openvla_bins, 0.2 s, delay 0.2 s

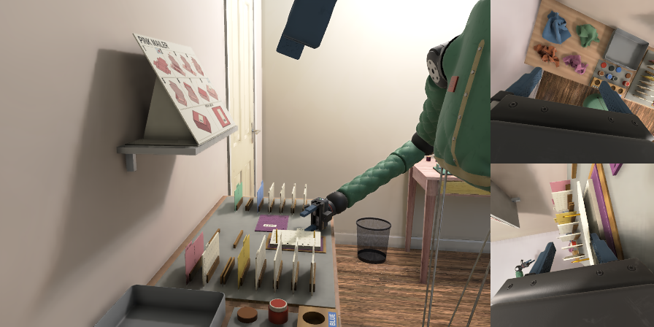R 209 215 1410, -70 30 -64, 5 93 37, 68. L 37 -90 273, -35 91 21, 5 -20 98, 110. Base. Camera 573, -1 -98 -21

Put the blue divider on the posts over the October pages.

134 123 142 128 128 128 157 128 128 128 128 128 128 255 128 128 128
